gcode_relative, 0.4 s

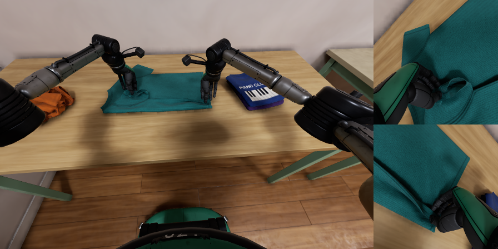R 594 -124 24, -43 0 -90, 90 0 -43, 7, tips 16 39 123, 22 61 126, 4 60 125, -14 65 124, -30 65 111. L 668 208 25, -36 0 -93, -93 0 36, 8, tips 14 -38 123, 21 -59 125, 4 -62 125, -14 -65 123, -30 -65 111. Base. Camera 144 -5 461, 59 -5 -81, -7 -100 1

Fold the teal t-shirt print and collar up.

T1 G91 G1 X7.1 Y-0.4 Z1.6 A0.0 B-6.0 C0.0 S39.3
T1 M100 (thumb) 0.2 -3.5 -0.4
T1 M100 (index) -0.4 4.1 -0.9
T1 M100 (middle) -0.1 5.1 -0.2
T1 M100 (ring) 0.6 1.9 -1.6
T1 M100 (little) 1.3 3.0 -0.7
T2 G91 G1 X5.9 Y-0.3 Z2.1 A-0.3 B-4.6 C0.2 S38.7
T2 M100 (thumb) -0.1 4.1 -0.4
T2 M100 (index) 0.2 -3.0 -0.6
T2 M100 (middle) 0.0 -3.8 -0.3
T2 M100 (ring) 0.9 -2.9 -0.7
T2 M100 (little) 1.4 -1.5 -1.3
